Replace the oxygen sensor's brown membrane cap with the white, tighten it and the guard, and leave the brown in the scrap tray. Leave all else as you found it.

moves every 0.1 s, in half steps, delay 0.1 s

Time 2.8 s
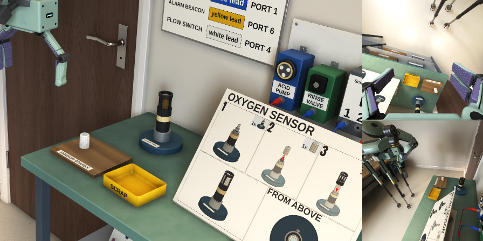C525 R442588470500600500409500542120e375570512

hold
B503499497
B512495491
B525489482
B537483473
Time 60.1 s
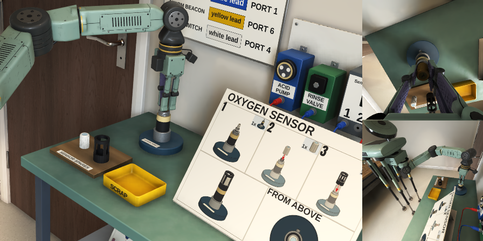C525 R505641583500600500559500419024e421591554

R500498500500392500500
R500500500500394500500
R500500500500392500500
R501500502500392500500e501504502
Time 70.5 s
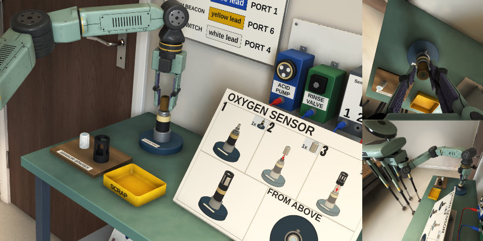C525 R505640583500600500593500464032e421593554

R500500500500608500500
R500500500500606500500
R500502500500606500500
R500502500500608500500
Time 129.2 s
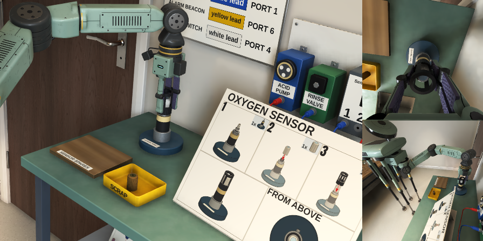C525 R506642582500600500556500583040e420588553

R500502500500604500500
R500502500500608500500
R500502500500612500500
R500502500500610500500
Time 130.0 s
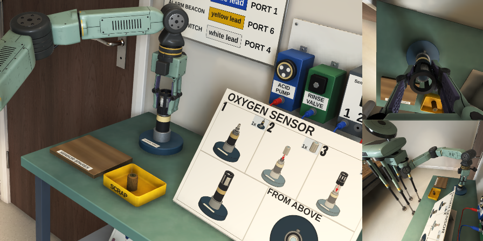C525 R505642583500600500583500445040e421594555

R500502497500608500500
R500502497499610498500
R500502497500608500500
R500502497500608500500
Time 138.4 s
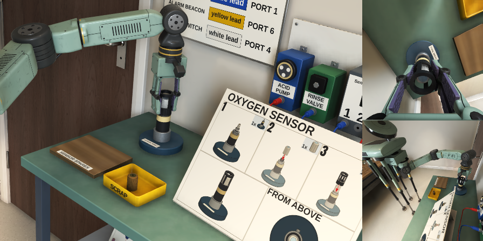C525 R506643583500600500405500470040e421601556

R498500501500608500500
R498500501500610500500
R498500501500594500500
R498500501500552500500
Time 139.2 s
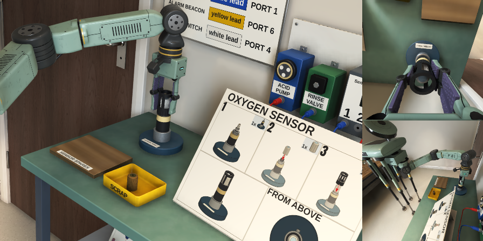C525 R506643582500600500419500558040e421601556

R498500501500498500510
R498500501500498500508
hold
hold
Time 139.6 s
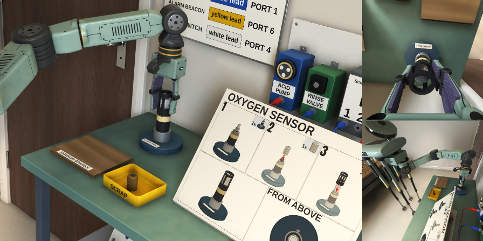C525 R505643583500600500418500558048e421602557

R502500499500484500500
R500500500500442500500
R500500500500406500500
R500500500500392500500
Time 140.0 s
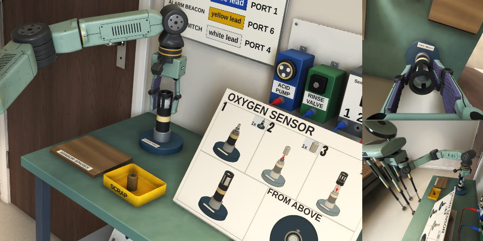C525 R505643583500600500406500533048e421601556

R500500500500392500500
R500500500500390500500
R500500500500394500500
R500500500500392500500
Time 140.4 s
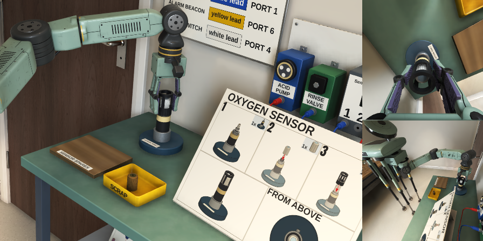C525 R505643583500600500410500456048e421599556

R500500500500390500500
R500498500500392500500
R500500500500392500500
R500500500500390500500
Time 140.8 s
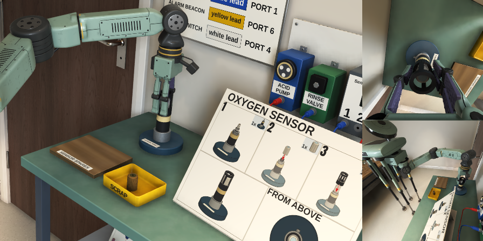C525 R505643583500600500468500405048e420597555

R500500500500390500500
R500500500500390500500e499478493
R500500500500392500500
R500498500500390500500
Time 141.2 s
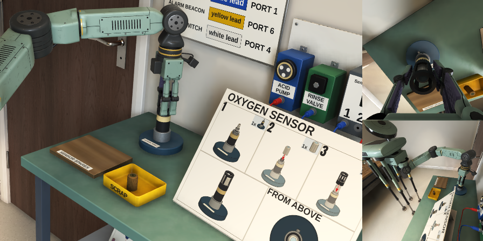C525 R505643583500600500546500411048e420593554

R500500500500392500500
R502500499500390500500
R500500500500392500500
R500498500500392500500
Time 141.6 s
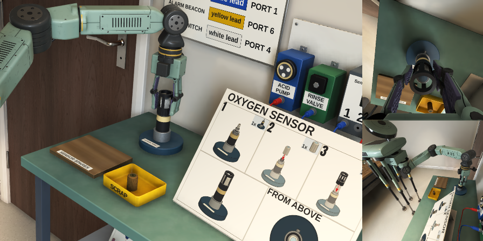C525 R505643583500600500596500471048e420589553

R500500500500390500500e500500500
R500500500500392500500
R500502500500390500500e500498500
R500500500500394500500e500508503
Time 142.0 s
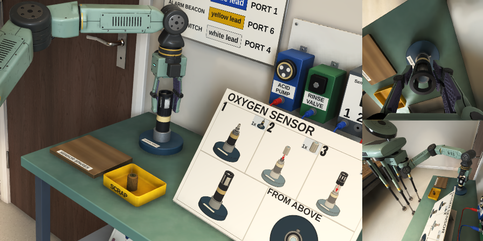C525 R505643583500600500588500548048e420588552

R500500500500408500500
R498500501500448500500
R500498500500482500500
hold
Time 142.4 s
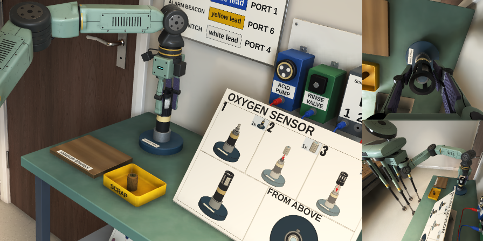C525 R505643583500600500552500586048e420588552

R500500500500500500460
R500500500500502500460
R500500500500500500460
R500500500500500500460
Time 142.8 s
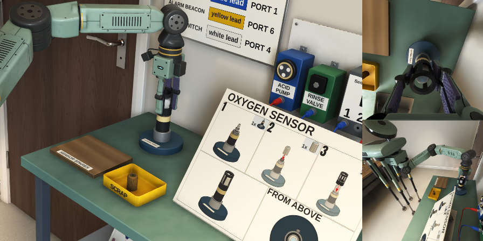C525 R505643583500600500552500586041e420588552

R500500500500500500490
R500500500500500500490
R500500500500500500490
hold
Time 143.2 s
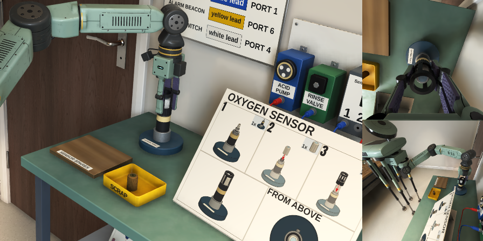C525 R505643583500600500551500586040e420588552

R500500500500516500500
R500500500500558500500
R500502500500594500500
R500502500500606500500
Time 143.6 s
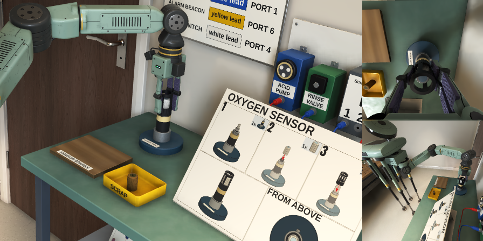C525 R505643583500600500573500568040e420589553

R500502500500608500500
R500502500500606500500
R500502500500610500500
R499502498500608500500
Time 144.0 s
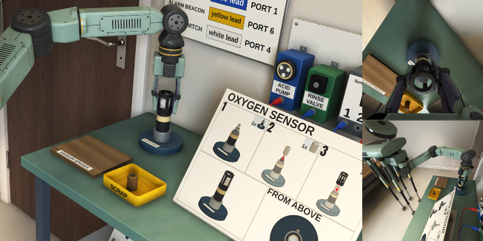C525 R506643583500600500600500497040e420592554

R499502498500610500500
R499502498500610500500
R499502498500608500500
R499502498500608500500
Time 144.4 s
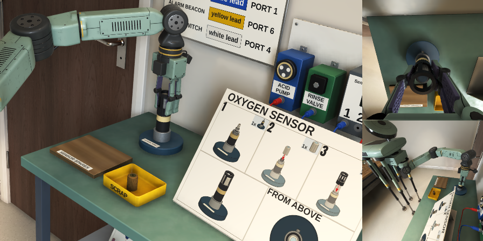C525 R506643583500600500567500425040e420595555

R497502500500608500500
R497502500500610500500
R497502500500606500500
R497502500500608500500
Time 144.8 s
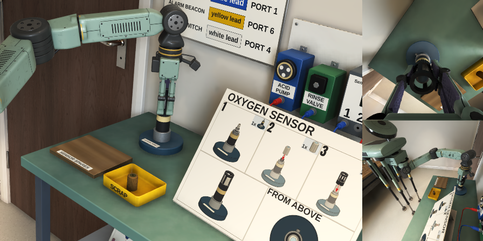C525 R506643583500600500494500400040e421598556

R497502500500610500500
R498502501500610500500
R498502501500608500500
R498502501500610500500
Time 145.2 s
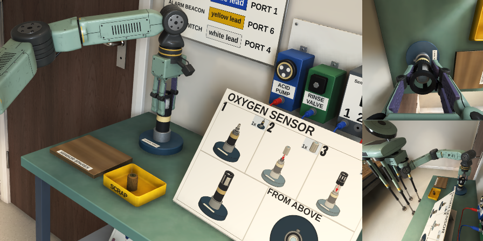C525 R506643582500600500424500435040e421600556

R498502501500608500500
R498502501502608499500
R498502501502608499500e498496501
R498502501502608499500
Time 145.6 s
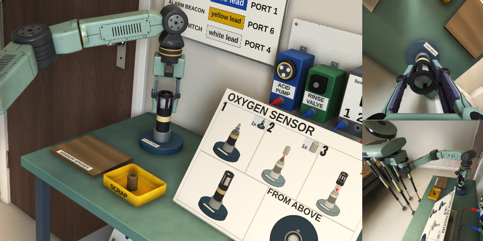C525 R506643582500600500400500509040e421602556

R498502501502594499500
R500502503500550500500
hold
hold
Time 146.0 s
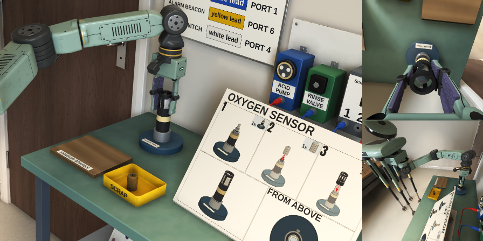C525 R505643582500600500418500558040e421602557

R498500501500500500510
R498500501500500500508
R500500500
hold
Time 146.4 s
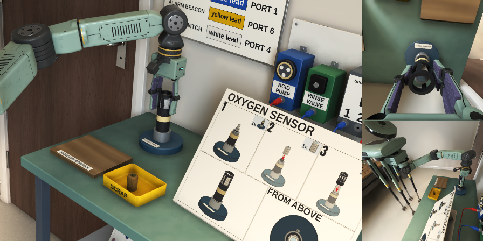C525 R505643583500600500419500558048e421602557

R502500499500496500500
R501500502500464500500
R500500500500422500500e497486497
R500500500500398500500
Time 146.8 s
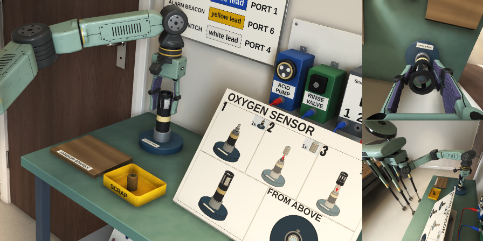C525 R505643583500600500410500543048e421601556

R500500500500390500500
R500500500500394500500
R500500500500394500500
R500500500500392500500
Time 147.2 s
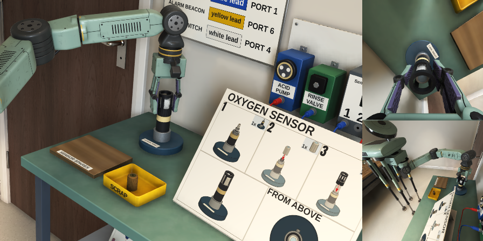C525 R505643583500600500406500465048e421598556

R500500500500392500500
R500500500500392500500
R500498500500392500500
R500500500500390500500
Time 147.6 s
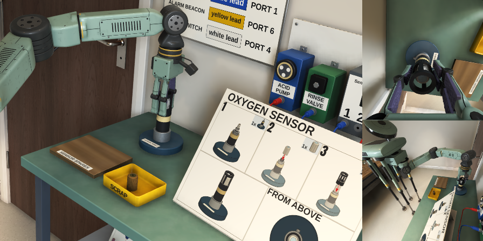C525 R505643583500600500459500409048e420596555

R500500500500392500500
R500500500500392500500
R500500500500392500500
R500500500500392500500
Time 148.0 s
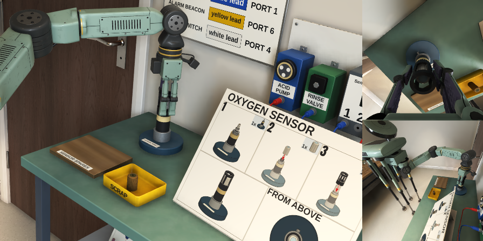C525 R505643583500600500537500407048e420593554

R500500500500390500500
R500500500500390500500
R500500500500392500500
R500498500500392500500
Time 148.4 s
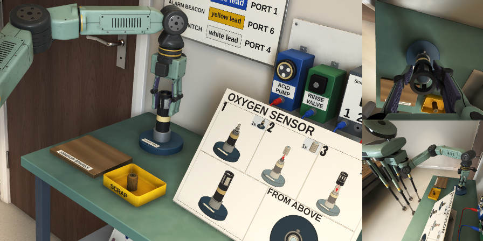C525 R505643583500600500593500462048e420590553

R500500500500394500500e500500500
R500500500500392500500
R500500500500392500500e502496499
R500500500500390500500e501504502
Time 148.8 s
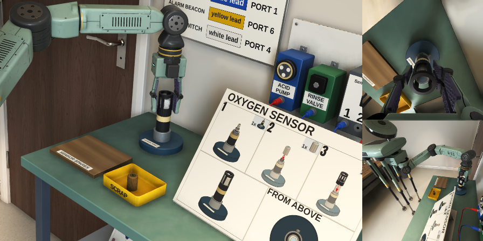C525 R505643583500600500592500539048e420588552

R500500500500394500500e500508503
R500500500500428500500
R500500500500470500500
hold
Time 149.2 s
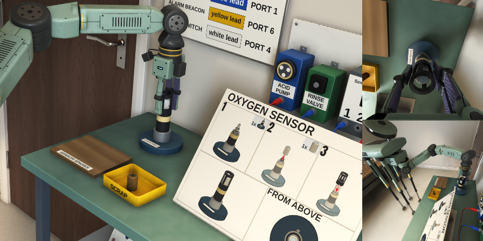C525 R505643583500600500552500585048e420588553

R500500500500500500460
R500500500500500500460
R500500500500500500460
R500500500500500500460
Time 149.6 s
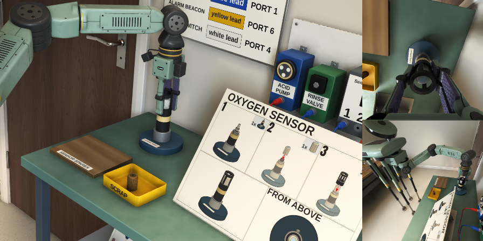C525 R505643583500600500551500586041e420588552

hold
hold
R500500500500504500500
R500500500500534500500
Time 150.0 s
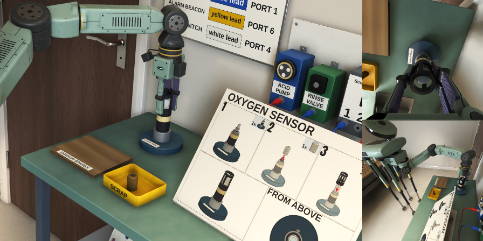C525 R505643583500600500552500586040e420588552

R500500500500574500500
R500500500500596500500
R500500500500604500500
R500500500500602500500
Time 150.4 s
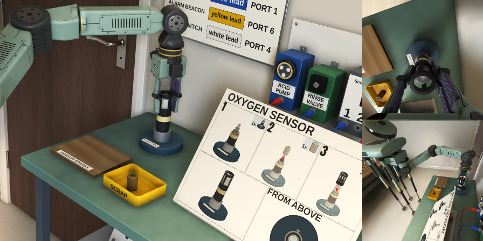C525 R505643583500600500588500547040e420590553

R500500500500604500500
R500500500500604500500
R500500500500606500500
R500500500500604500500
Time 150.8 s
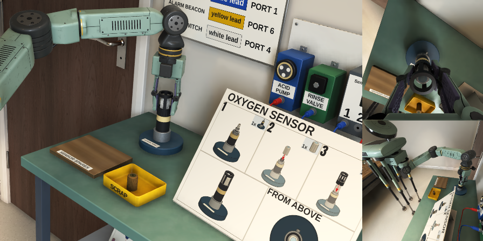C525 R506643583500600500596500473040e420593554

R499500498500604500500
R499500498500604500500
R499500498500602500500
R499500498500604500500
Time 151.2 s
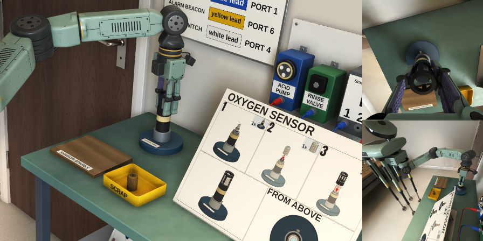C525 R506643583500600500551500414040e420596555

R497500500500604500500
R497500500500604500500
R498500501500604500500
R498500501500602500500
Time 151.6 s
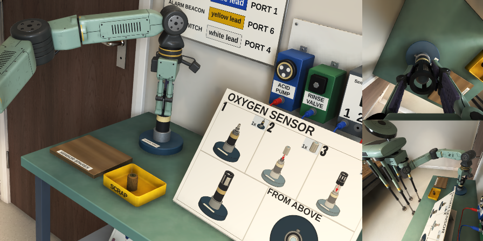C525 R506643583500600500477500403040e421598556

R498500501500602500500
R498500501500602500500
R498500501500602500500
R498500501500604500500
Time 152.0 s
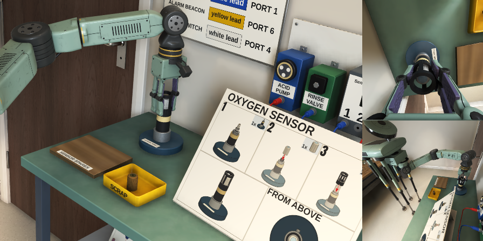C525 R506643583500600500416500445040e421600556

R498500501500602500500
R498500501500586500500
R498500501500568500500
R498500501500558500500
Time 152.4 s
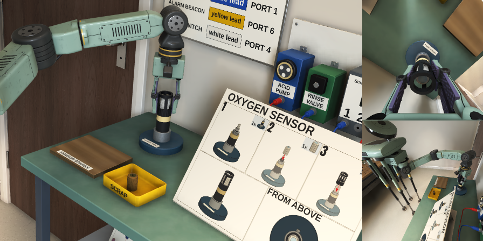C525 R506644582500600500400500510040e421602557

R498500501500556500500
R498500501500554500500e495484497
R498500501500554500500
R498500501500542500500
